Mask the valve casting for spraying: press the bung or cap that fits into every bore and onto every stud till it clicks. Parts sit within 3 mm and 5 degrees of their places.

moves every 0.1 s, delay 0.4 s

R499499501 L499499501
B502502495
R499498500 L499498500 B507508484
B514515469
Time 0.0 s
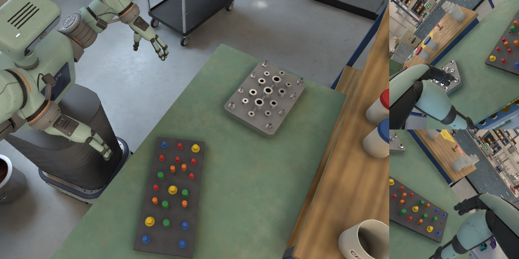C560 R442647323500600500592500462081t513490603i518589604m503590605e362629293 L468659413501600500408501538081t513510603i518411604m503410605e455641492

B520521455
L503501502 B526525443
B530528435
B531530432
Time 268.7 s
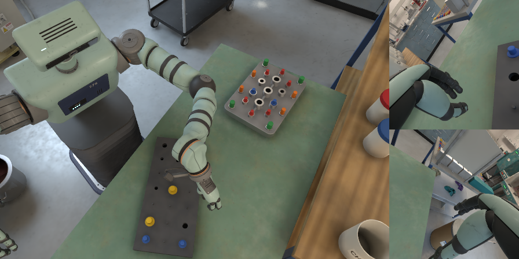C560 R408646278500600500550500414081t513490603i518589604m503590605e331638306 L512706305501600501436500577016t513475604i520446605m505446605e509682395

L486511480499505500500
L494512491498503500500
L498507498
hold
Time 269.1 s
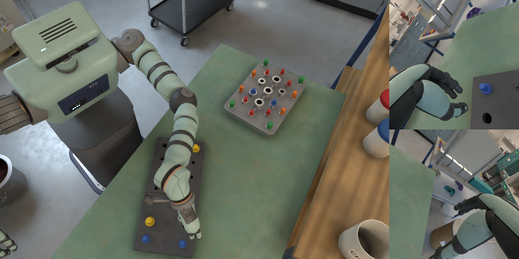C560 R408646278500600500550500414081t513490603i518589604m503590605e331638306 L499708286500600501447499585016t513475604i520446605m505446605e492679379

hold
hold
hold
hold
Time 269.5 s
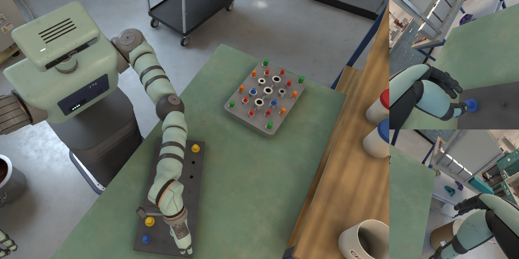C560 R408646278500600500550500414081t513490603i518589604m503590605e331638306 L495712280500600500452500588016t513475604i520446605m505446605e484680375

L501499504
L501499505
hold
hold
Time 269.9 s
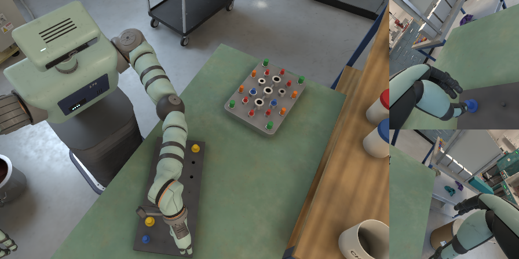C560 R408646278500600500550500414081t513490603i518589604m503590605e331638306 L495712280500600500452500588016t513475604i520446605m505446605e485680375

L500505503
L500511502
L500512502
L500511503t500498500i500502500m500502500
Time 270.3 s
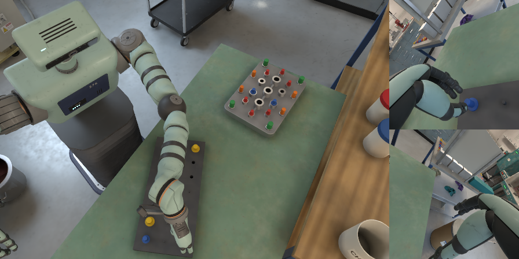C560 R408646278500600500550500414081t513490603i518589604m503590605e331638306 L495713280500600500452500588016t513475604i520446605m505446605e486680375

L500508503t500496500i500505500m500504500
L500504502
L500501502t500496500i500505500m500504500
Lt500496500i500505500m500504500
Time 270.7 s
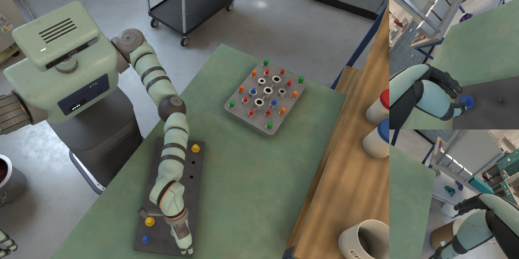C560 R408646278500600500550500414081t513490603i518589604m503590605e331638306 L495717280500600500452500588016t513475604i520446605m505446605e486682375

L500499503t500501500i499500500m500504500
Lt500502500m500505500
Lt501495498i499504498m500501499
Lt501489496i499506498m500501498
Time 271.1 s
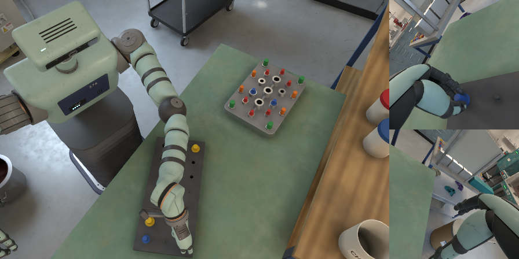C560 R408646278500600500550500414081t513490603i518589604m503590605e331638306 L495720280500600500452500588009t513472604i520451605m505450605e486684376

L499497502t501488497
L499489502m500502499
L500479504500499500500t501491498i499506498
L504467509500497500500t501492498i499507498e504482501
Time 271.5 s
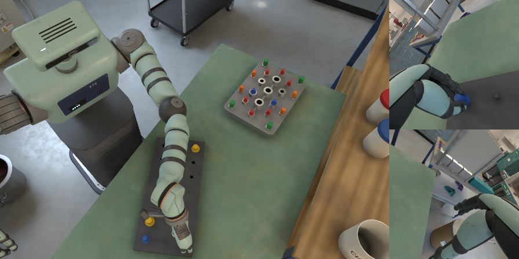C560 R408646278500600500550500414081t513490603i518589604m503590605e331638306 L495720280500600500452500588008t513473605i520451606m505453605e486684376

L509460516500494500500
L517465528500492500500
L525476538500492500500t502489496m499504498
L530488543500491500500t502488496i498507498m499505498
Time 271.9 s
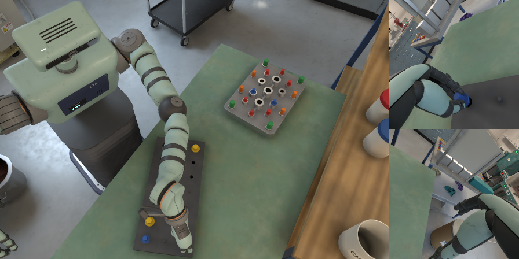C560 R408646278500600500550500414081t513490603i518589604m503590605e331638306 L495716280500600500452500588006t512470604i520451606m505452605e486682376

L531495545501491501500t502487495i498508497
L531498546501491501500t502488496i498509497m500505498
L531499546501491500500
L530499546501491501500e525500536
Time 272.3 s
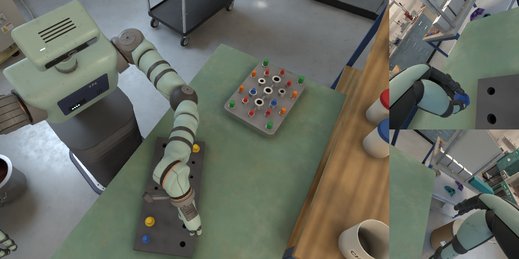C560 R408646278500600500550500414081t513490603i518589604m503590605e331638306 L502702291501600499443501582005t512470604i521452606m505452605e497678383

L531499546501491501500
L532499546501491500500
L531499546501491500500
L530499546501490501500
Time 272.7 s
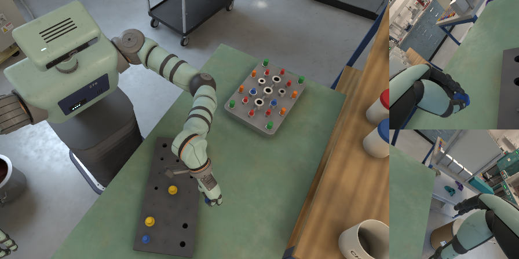C560 R408646278500600500550500414081t513490603i518589604m503590605e331638306 L516701311501600499432502573004t512469604i521452606m505453604e512680399

L531499545501490501500
L531499545501491500500
L531499545501491500500
L530499545501491501500
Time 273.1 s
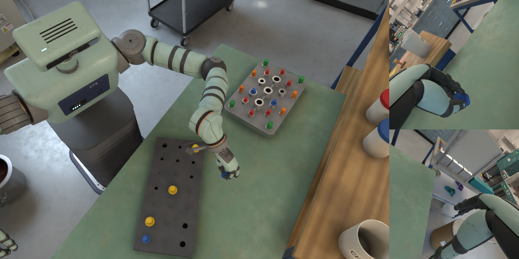C560 R409646278500600500550500414081t513490603i518589604m503590605e331638306 L530701331501600499423501563004t512469604i521452606m505453604e521680417

L530498545500491500500
L530498545500491500500
L531498545501491500500
L530499545501491500500
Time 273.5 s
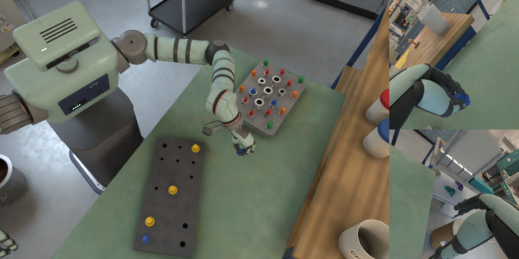C560 R409646278500600500550500414081t513490603i518589604m503590605e331638306 L543701350501600499414501552004t512469604i521452606m505453604e524678435

L530499545500491500500
L530498545500491500500
L530498544501491500500
L530498544501490500500i497510496m500504498
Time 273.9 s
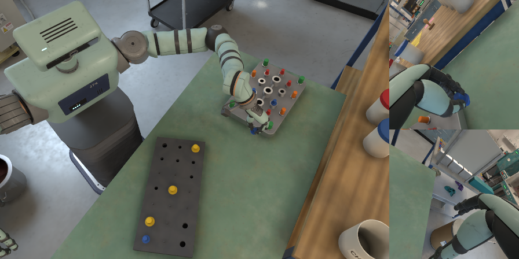C560 R409646278500600500550500414081t513490603i518589604m503590605e331638306 L557701370500600500408500539004t512469604i521452606m505453604e524675452

L530498544500490499500
L529498544500491499500
L529499544500491500500
L527501541500492500500
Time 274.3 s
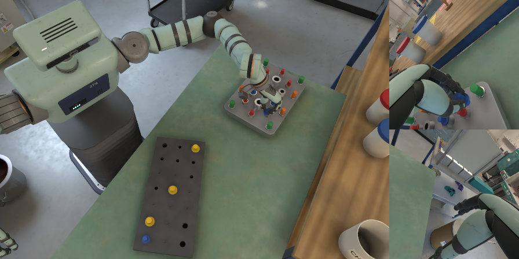C560 R409646279500600500550500414081t513490603i518589604m503590605e331638306 L570701390500600500404500526004t512469604i521452606m505453604e520671465

L523504536501493499500
L516507526501495499500
L508508514500497499500
L503504506500498499500t503490497i498509497m500503499
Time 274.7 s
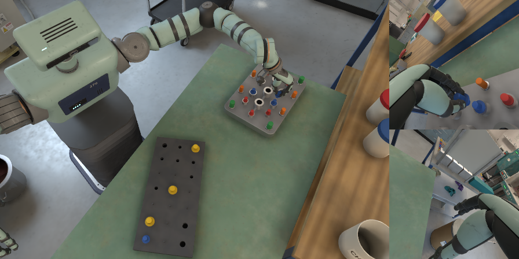C560 R409646279500600500550500414081t513490603i518589604m503590605e331638306 L584701409500600499401500512004t512469604i520452606m505453604e517667473

L500500502t502492497i498508497m500502499
hold
hold
hold
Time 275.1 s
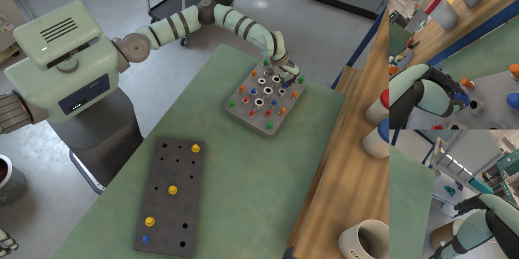C560 R409646279500600500550500414081t513490603i518589604m503590605e331638306 L592705421500600500400500505004t512469604i520452606m505453604e515667476

hold
L497498499
L497498498
hold
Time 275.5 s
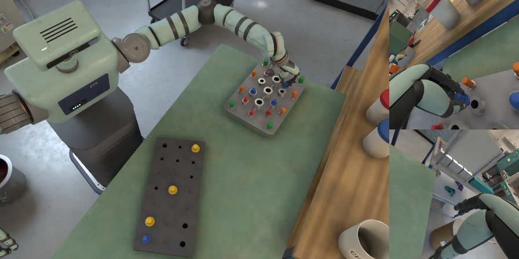C560 R409646279500600500550500414081t513490603i518589604m503590605e331638306 L592705421500600500400500504005t512470604i520452606m505453604e515667476

hold
L499499501
L499503501499500498500
L499507501498500496500
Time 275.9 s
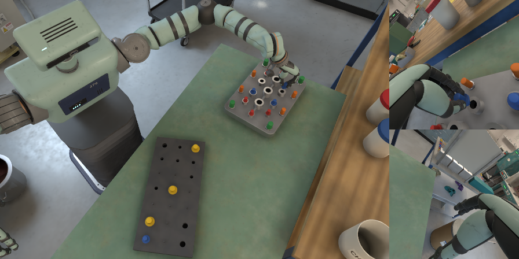C560 R409646279500600500550500414081t513490603i518589604m503590605e331638306 L592705421501600500400501504005t512470604i520452606m505453604e515667476

L498508501
L498508501499500499500
L499507501
L499507501m500501500
L499507500
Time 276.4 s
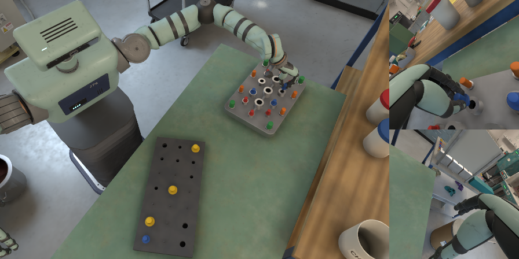C560 R409646278500600500550500414081t513490603i518589604m503590605e331638306 L592707421503600499400503504005t512470604i520452606m505453604e515666477

L498508501
L499510501t502489497i498509497m500502499
L499511501t502489497m500504499
L499512501t502488496i498510496m500504498
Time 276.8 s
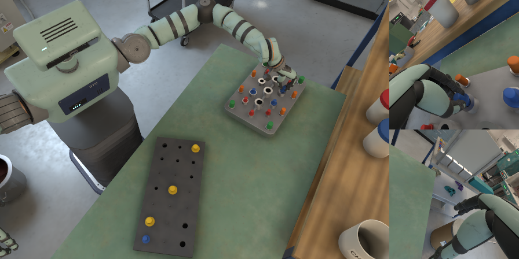C560 R409646278500600500550500414081t513490603i518589604m503590605e331638306 L592711421504600498400504504005t512470604i520452606m505453604e514667477

L500510501
Li498508497m500505498
hold
hold
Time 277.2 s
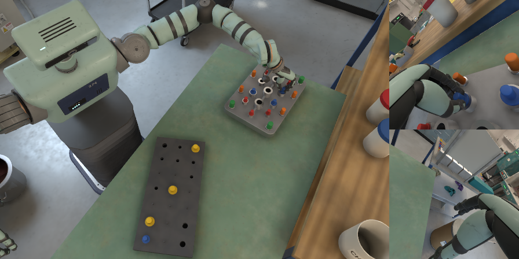C560 R408646278500600500550500414081t513490603i518589604m503590605e331638306 L592713421505600498400505504004t512469604i520452606m505453605e515667477

L500505500t501494498i499504499m500502499
L500500500t500499500i501500500m500500499
L500498500t500501500i500499500m500499500
L499495501500500500500t500501500i500498500m500498500
L498487501t500501500i500497500m500497501
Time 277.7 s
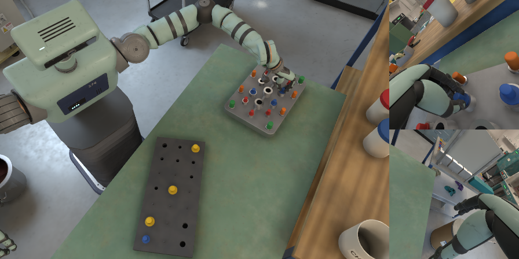C560 R408646278500600500550500414081t513490603i518589604m503590605e331638306 L592713421506600497400506504004t512469604i521452606m505453605e515667477

L496480498t501502500i500496500m500497500
L486480486500503500500t501503499m500497500
L474484474500506500500t501502500i499497500m500497500
L467491466501508500500m500497501
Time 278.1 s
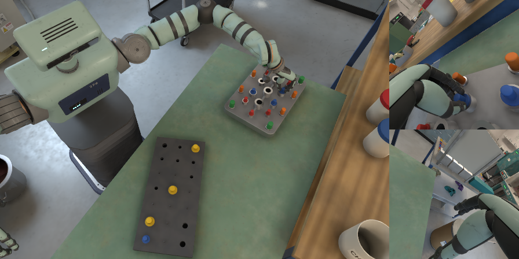C560 R409646278500600500550500414081t513490603i518589604m503590605e331638306 L592713421505600498400505504008t512472604i521451606m505452604e515667477

L464495462501510501500
L463498461500510501500t500501500
L463499462500510501500
L463500462500510501500m500499500
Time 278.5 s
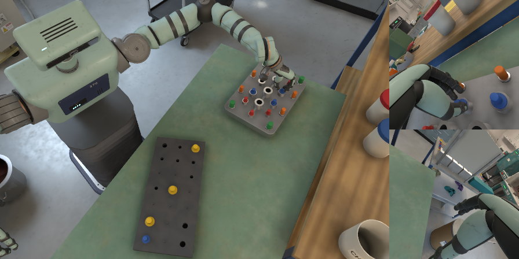C560 R409646279500600500550500414081t513490603i518589604m503590605e331638306 L586706415505600498400505508014t513474604i521447606m505449605e514665477

L464500462500510501500
L464499461500510501500
L463499461500510501500
L463500462500510500500
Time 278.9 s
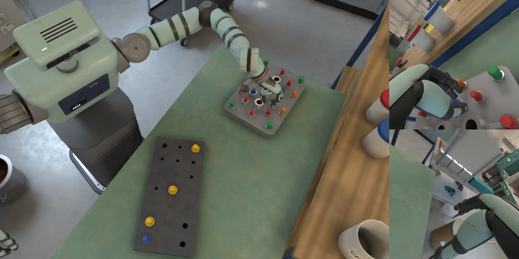C560 R409646278500600500550500414081t513490603i518589604m503590605e331638306 L572705400504600498402505521016t513475604i520446606m505447605e517668473

L464500462500510500500
L463499462500510501500
L463499462500509501500
L464499462500509500500
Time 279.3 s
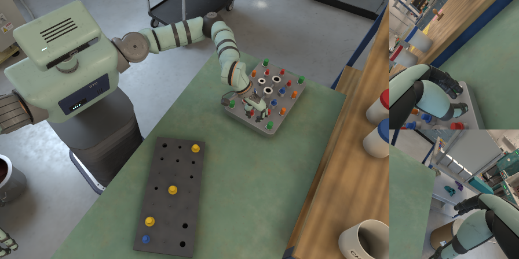C560 R409646278500600500550500414081t513490603i518589604m503590605e331638306 L555705380503600498407504537017t513475604i520446606m505446605e521674463

L464499462500510500500
L463499462500510501500
L464499463500510501500
L464499463500510500500
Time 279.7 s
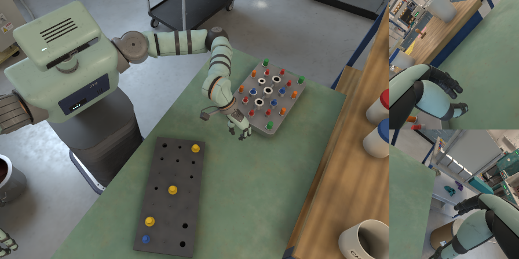C560 R409646278500600500550500414081t513490603i518589604m503590605e331638306 L539706363503600498414503550017t513475604i520446606m505446605e524679448

L464499463500510500500
L464499462499510501500
L464500462499509501500
L464500463500509500500
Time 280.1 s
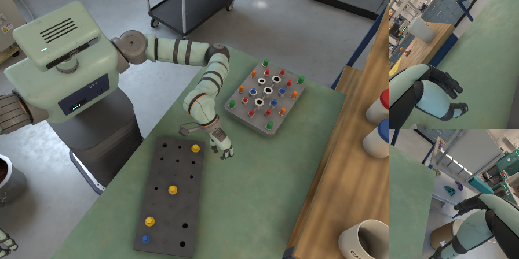C560 R409646278500600500550500414081t513490603i518589604m503590605e331638306 L523706345502600499422502563017t513475604i520446606m505446605e524681431

L464499463500510500500
L463499463499510501500
L464499463499510501500
L465499463499510500500
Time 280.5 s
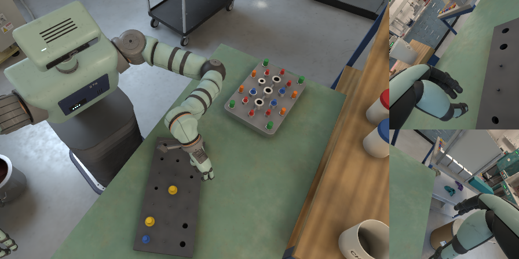C560 R409646278500600500550500414081t513490603i518589604m503590605e331638306 L507706327501600499432501574017t513475604i520446606m505446605e519682412

L465499463499510500500
L465500463499510500500
L465501464499509501500
L468504467499509501500
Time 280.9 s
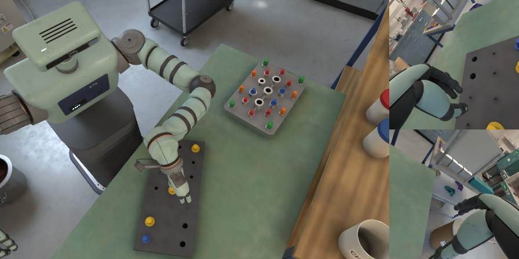C560 R408646278500600500550500414081t513490603i518589604m503590605e331638306 L491706310501600500444500583017t513476604i520446606m505446605e509683395

L473508472499508500500
L483511482498505500500
L492511492498503500500
L498507498
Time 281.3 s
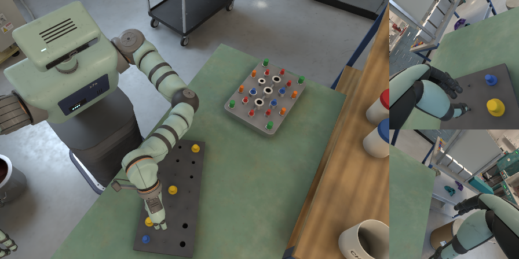C560 R408646278500600500550500414081t513490603i518589604m503590605e331638306 L475707293500600501457499590017t513476604i520446606m505446605e494682381

hold
hold
hold
hold
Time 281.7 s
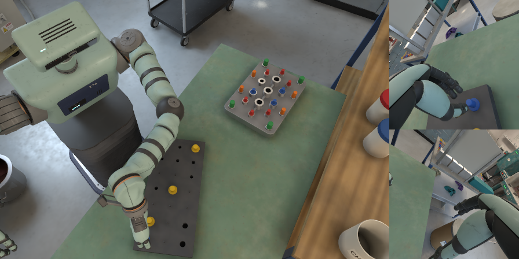C560 R408646278500600500550500414081t513490603i518589604m503590605e331638306 L467712284500600501465500594017t513476604i520446606m505446605e484683374

hold
L502498503
L502498504
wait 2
L500505502
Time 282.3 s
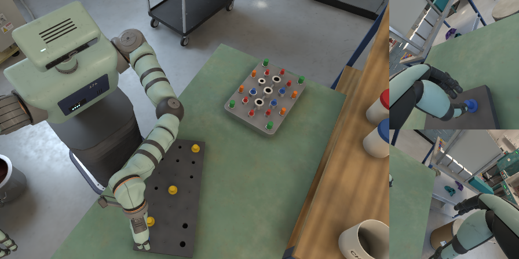C560 R408646278500600500550500414081t513490603i518589604m503590605e331638306 L467713283500600500465500594017t513476604i520446606m505446605e484683374

L500511502
L499513502
L500511502t500498500i500504500m500503500
L500508502t500496500i500506500m500505500
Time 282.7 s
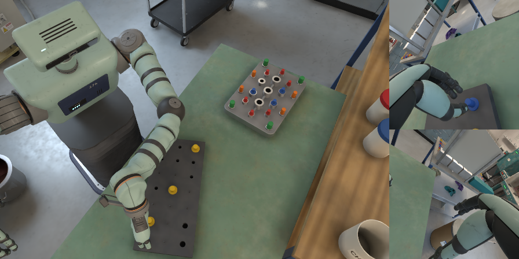C560 R408646278500600500550500414081t513490603i518589604m503590605e331638306 L467713284500600500465500594017t513476604i520446606m505446605e485683375

L500504502i500506500m500505500
L500501501t500496501i500506500m500505500
L500500501t500496501i500506500m500505500
L500499502t500501500i500501500m500506500
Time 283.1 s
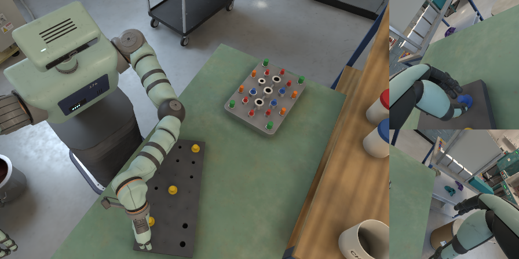C560 R408646278500600500550500414081t513490603i518589604m503590605e331638306 L467718284500600500465500594016t513475604i520447606m505446605e485687375

Lt500496499i499503499m500502499
Lt501490496i498505497m500503497
Lt501485495i498508497m500505497
L500497502t502485495m500505497
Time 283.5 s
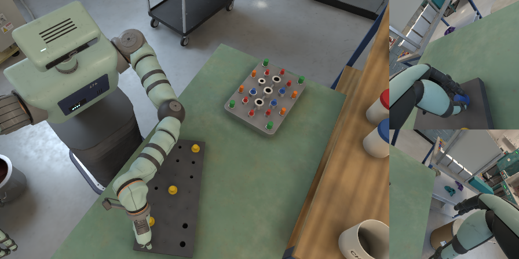C560 R408646278500600500550500414081t513490603i518589604m503590605e331638306 L467720284500600500465500594007t513472605i521453606m505452606e485688375

L500489502m500506497
L501479503
L504467508500497500500
L509459516500493500500t501487495m499506497
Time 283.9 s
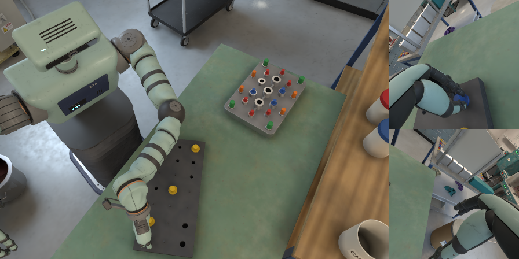C560 R408646278500600500550500414081t513490603i518589604m503590605e331638306 L467720284500600500465500594005t513471604i520454606m505453605e485688375

L518465527500491500500
L526476538500490500500e531492521
L531488543501490500500e535496527
L532496545501490501500
